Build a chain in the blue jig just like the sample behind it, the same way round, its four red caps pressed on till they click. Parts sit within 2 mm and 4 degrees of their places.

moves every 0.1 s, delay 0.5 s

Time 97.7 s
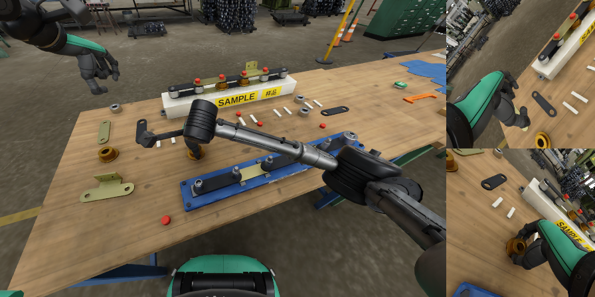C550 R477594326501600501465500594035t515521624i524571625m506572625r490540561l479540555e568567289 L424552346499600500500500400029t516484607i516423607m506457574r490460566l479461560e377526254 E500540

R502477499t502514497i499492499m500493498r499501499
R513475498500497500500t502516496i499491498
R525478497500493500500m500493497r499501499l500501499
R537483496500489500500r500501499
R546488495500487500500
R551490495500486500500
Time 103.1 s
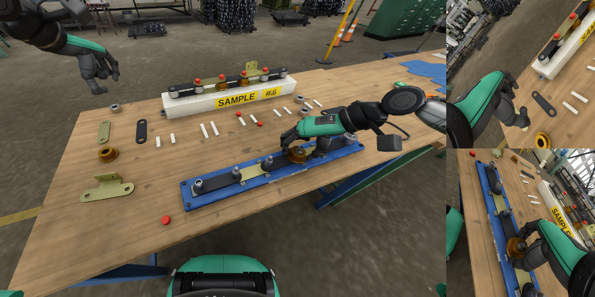C550 R555587318499600499409500542054t515513624i524581625m506582625r490540560l478541554e626544242 L424552346499600500500500400029t516484607i516423607m506457574r490460566l479461560e377526254 E500540

Rr500500502 Lt500500501i500499502m500500501
Lt501504508i500493510m499499512
Rl501499501 Lt503513515i502482517m498486535
Lt498523515i505476514m499463547
Lt498523509i507483507m501442538
Lt499515502i506493501m502455517
Lt500506499i503497499m502472502
Lt500503499m500488499
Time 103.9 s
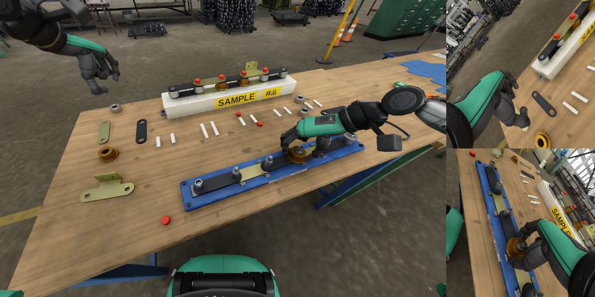C550 R555587318499600499409499542053t515513624i524581625m506581625r490540566l478540559e625544242 L424552346499600500500500400033t516486611i516418614m506457581r490460566l479461560e377526254 E500540

Lm500493500
Lm500497500
R500495499 L498502498500502500500t499490502i501502500m500507500
R500487499 L496506494500504500500t499484502i501508500m500512500
R501478500500501500500 L492510489500505500500t500484501i501508499m500512500
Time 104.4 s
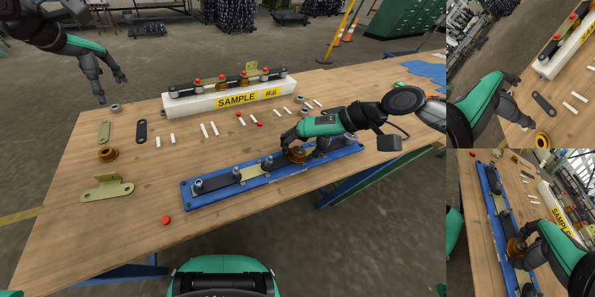C550 R555587318499600499409499542053t515513624i524581625m506581625r490540566l479539560e625544242 L424552346499600500500500400096t516511623i523398626m506400626r490460566l479461560e377526254 E500540

R502471503500504500500 L489514485501507500500t500489500m500512500
R505468507500508500500 L487519481501510500500t500490500i500507499m500512500
R509472511500512500500 L484523478500511500500i500511500m500512500
R512477514500516500500 L482525476500512500500t500494500i500506500m500505500
R514482515500518500500 L481527474500513500500i500505500m500504500
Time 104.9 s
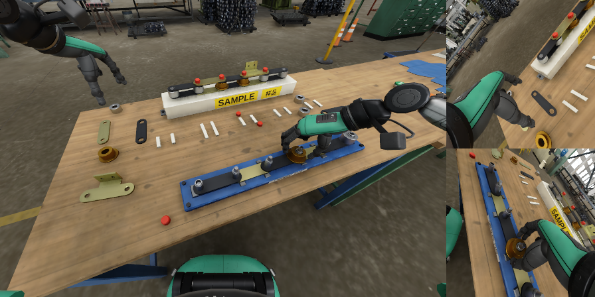C550 R555585318499600499409499542053t515513624i524581625m506581625r490540566l479539560e625543242 L424554345499600500498500400088t515504625i524402627m506400625r490460566l479461560e376527252 E500540

R514484516500519500500 L481528474499514500500i500501500
R514485517500519499500e500496503 L483528476499513500500t500492499i499505500m500506499r500500498l500500498
R514485517501519499500 L485526480500510500500t500500499i500501500m500501500r499500500l500500499
R514485517501520499500 L489525485500508500500t500501500i500501500l500500501
R514486517500520500500 L493522490500505500500r500500501l500500501
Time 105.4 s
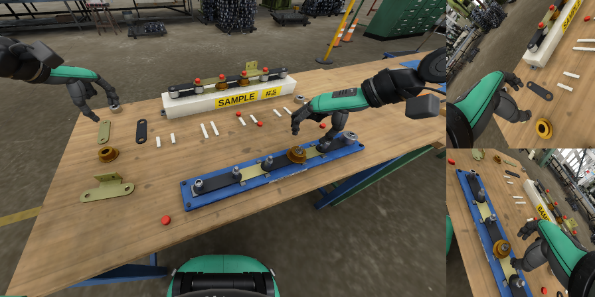C550 R559571323499600500418499557053t515513624i524581625m506581625r490540566l479539560e626541243 L417564335499600501480501402057t515489625i524416625m506417625r490460566l479461560e372530237 E500540

R514485517500519500500 L496518495499503500500
R514486517500519500500 L498512498t500501500
R514485517500519499500 L500506499
R513485516500519499500
R513486516501518499500
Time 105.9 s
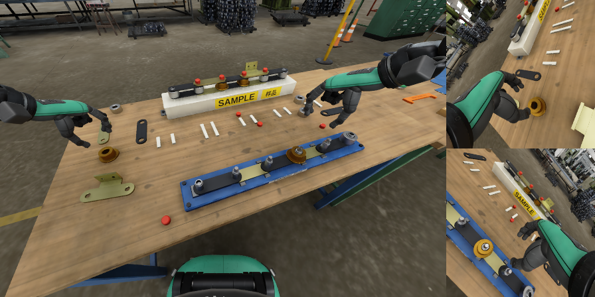C550 R566563332500600500443500582053t515513624i524581625m506581625r490540566l479539560e625540246 L409579324500600501460500408050t515485624i524419625m506420625r490460565l479461559e371532222 E500540

R512489515501517500500
R510493513500514500500
R508498509500511499500
R505505506500508499500
R503507503
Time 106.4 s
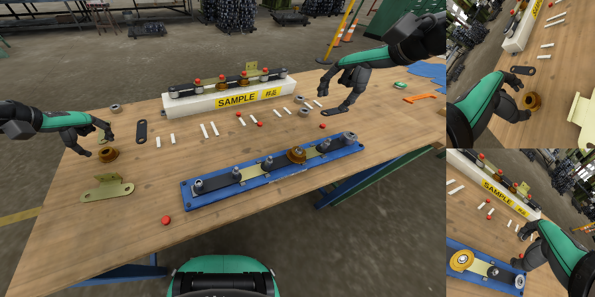C550 R574555341500600500475500597053t515513624i524581625m506581625r490540566l479539560e623541253 L408584322500600500458500409053t515487624i524419625m506420625r490460566l479461560e371532220 E500540

R501505501
hold
R500500500
hold
R500499500500501500500 L500502500
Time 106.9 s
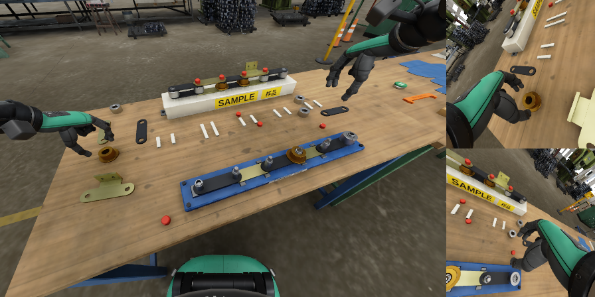C550 R579554347500600500499500600053t515513624i524581625m506581625r490540566l479539560e620542258 L408584322500600500458500409053t515487624i524419625m506420625r490460566l479461560e371532220 E500540

L500507500
L501512500
R500500500 L501516500
L501516500499501500500
L500514499
L499510499500500500500
